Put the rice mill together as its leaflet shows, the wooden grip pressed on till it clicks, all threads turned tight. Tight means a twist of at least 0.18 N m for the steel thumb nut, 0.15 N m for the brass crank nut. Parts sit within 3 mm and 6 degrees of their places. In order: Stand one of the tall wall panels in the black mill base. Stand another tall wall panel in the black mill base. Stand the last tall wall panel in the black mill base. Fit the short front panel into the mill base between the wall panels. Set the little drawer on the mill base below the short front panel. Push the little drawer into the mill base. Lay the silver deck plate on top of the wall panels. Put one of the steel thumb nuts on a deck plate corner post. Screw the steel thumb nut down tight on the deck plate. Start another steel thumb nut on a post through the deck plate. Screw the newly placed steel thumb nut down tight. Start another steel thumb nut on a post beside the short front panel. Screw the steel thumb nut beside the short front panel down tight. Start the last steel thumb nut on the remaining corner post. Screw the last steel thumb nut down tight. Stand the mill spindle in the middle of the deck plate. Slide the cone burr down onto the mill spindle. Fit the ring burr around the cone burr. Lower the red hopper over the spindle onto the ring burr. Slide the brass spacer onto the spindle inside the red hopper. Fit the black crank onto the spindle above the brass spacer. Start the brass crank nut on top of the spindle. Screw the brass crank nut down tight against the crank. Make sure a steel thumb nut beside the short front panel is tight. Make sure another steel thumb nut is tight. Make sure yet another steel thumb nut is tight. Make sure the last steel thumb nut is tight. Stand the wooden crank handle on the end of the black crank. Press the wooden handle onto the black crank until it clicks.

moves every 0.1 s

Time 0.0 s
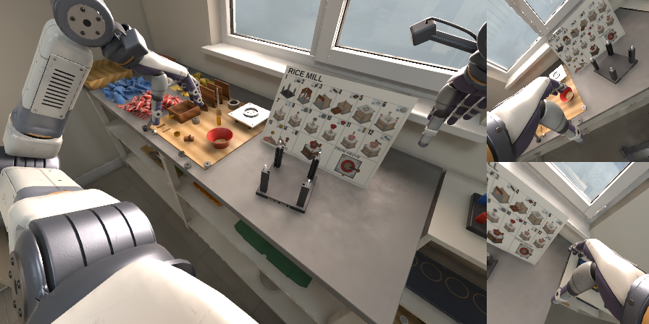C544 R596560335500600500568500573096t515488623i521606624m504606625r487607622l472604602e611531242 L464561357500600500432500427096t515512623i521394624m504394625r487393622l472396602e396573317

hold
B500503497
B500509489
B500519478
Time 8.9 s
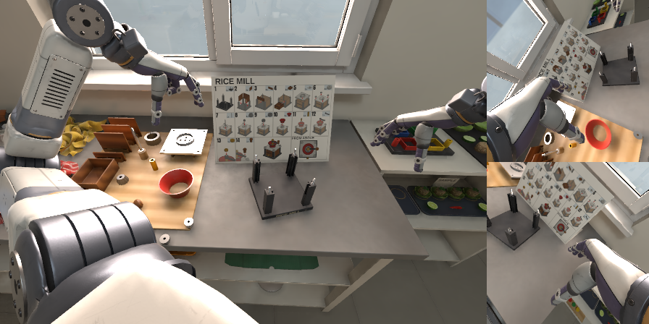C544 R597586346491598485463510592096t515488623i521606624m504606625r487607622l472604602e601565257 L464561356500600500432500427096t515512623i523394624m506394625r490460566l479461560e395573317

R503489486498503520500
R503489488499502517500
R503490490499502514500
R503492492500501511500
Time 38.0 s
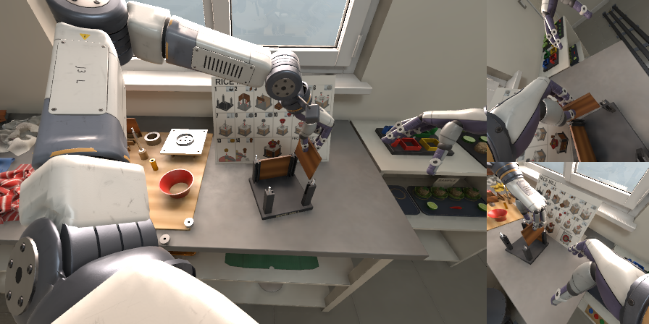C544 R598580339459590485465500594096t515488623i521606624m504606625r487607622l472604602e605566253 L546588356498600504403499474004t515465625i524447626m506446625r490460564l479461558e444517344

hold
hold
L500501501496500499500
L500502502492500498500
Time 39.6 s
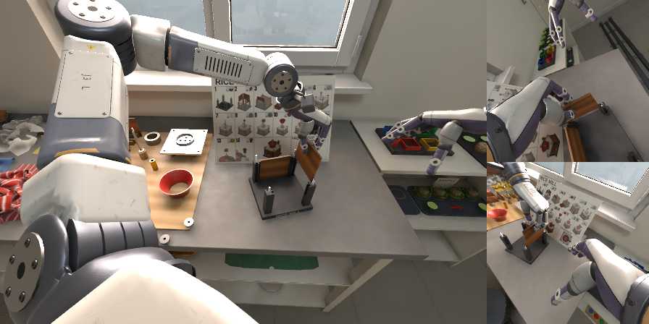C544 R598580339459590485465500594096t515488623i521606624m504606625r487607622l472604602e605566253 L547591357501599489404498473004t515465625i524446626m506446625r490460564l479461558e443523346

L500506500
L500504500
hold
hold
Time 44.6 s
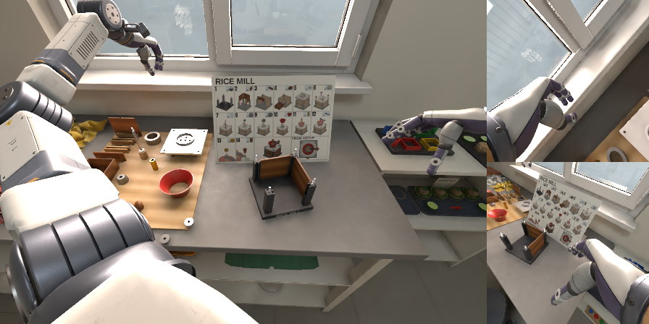C544 R598580339459590485465500594096t515488623i521606624m504606625r487607622l472604602e605566253 L418570437499599517470516406022t515472624i523434625m506435625r490460566l479461560e404551331

L389570489492478498500
L413572482491482499500
L435565479490486499500
L455553481491490499500
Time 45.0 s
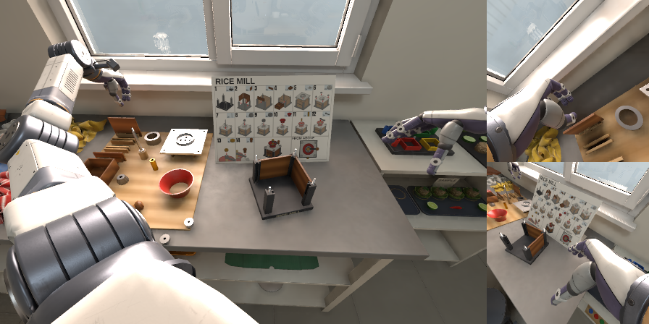C544 R598580339459590485465500594096t515488623i521606624m504606625r487607622l472604602e605566253 L386596430500600504493504400022t515472624i523434625m506435625r490460566l479461560e402565327

L474535486494494499500
L488519493e502511500
Le502507499
hold
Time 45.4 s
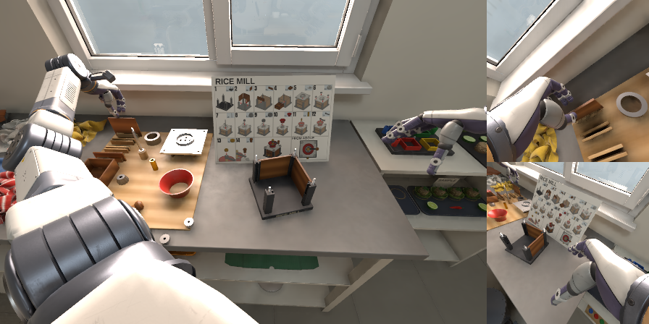C544 R598580339459590485465500594096t515488623i521606624m504606625r487607622l472604602e605566253 L381603427500600500496500400022t515472624i523434625m506435625r490460566l479461560e402569327

hold
L500499500
hold
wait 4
L500508500
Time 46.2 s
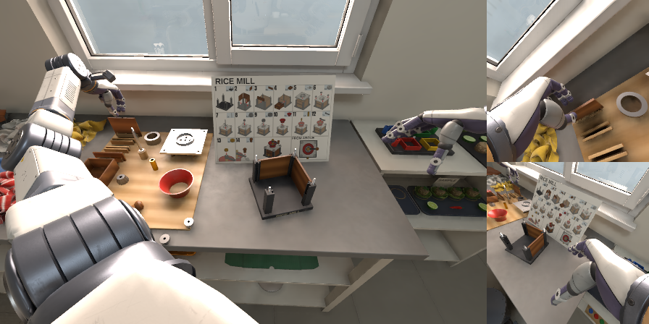C544 R598580339459590485465500594096t515488623i521606624m504606625r487607622l472604602e605566253 L381603427500600500496500400022t515472624i523434625m506435625r490460566l479461560e402569327

L500516499500500501500
L500523499
L500522500
L500519500
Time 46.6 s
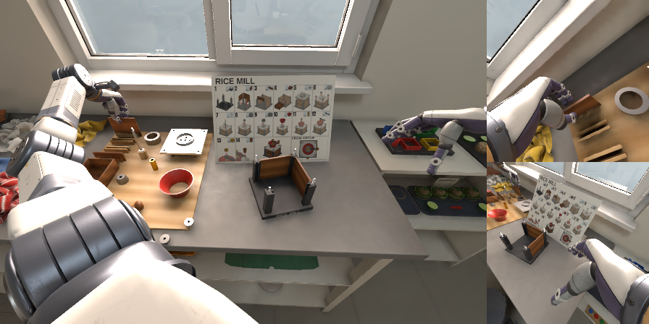C544 R598580339459590485465500594096t515488623i521606624m504606625r487607622l472604602e605566253 L381611427499600500496500400022t515472624i523434625m506435625r490460566l479461560e402572326

L500514500
L500508500
hold
hold
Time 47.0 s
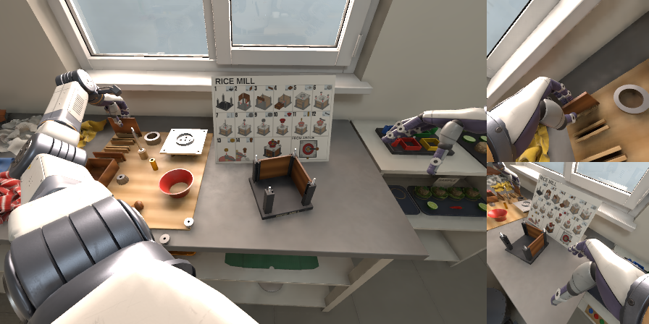C544 R598580339459590485465500594096t515488623i521606624m504606625r487607622l472604602e605566253 L381614427499600500496500400022t515472624i523434625m506435625r490460566l479461560e403574326

hold
Lt500495500i500504500m500505500
hold
Lt500495500i500504500m500505500
Lt500495500i500504500m500505500
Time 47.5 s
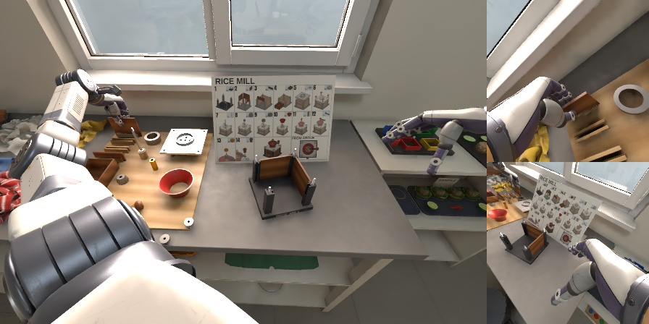C544 R598580339459590485465500594096t515488623i521606624m504606625r487607622l472604602e605566253 L381614427499600500496500400012t515467624i523439625m506440625r490460566l479461560e403574326

Lt500496500i500504500m500505500
Lt500496500i500504500
Lt500499500i501500500m501500500
Lt500493497i500503499m500503498r500500499l500500499
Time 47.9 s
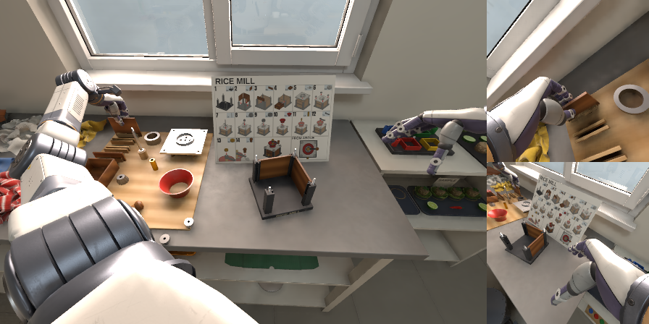C544 R598580339459590485465500594096t515488623i521606624m504606625r487607622l472604602e605566253 L381614427499600500496500400006t515463625i524442625m506443625r490460566l479461560e403574326

Lt501485495i499506498m500507497r500500497l500500497
Lt502479491i498510496m499511495
Lt502481493i498509497r500500497l501500497
Lr500500497
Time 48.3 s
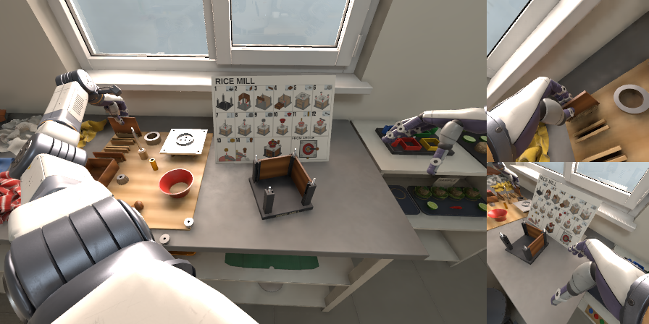C544 R598580339459590485465500594096t515488623i521606624m504606625r487607622l472604602e605566253 L381614427499600500496500400001t515460624i523444625m506444625r490460562l479460556e403574326

Lr500500497l500500498
Lt502483493r500500497l500500498
Lt502484493i499507497r500500497l500500498
Lt501485494m500509496l500499498
L500493500t501486494i499506497m500508496r500499498l500499498
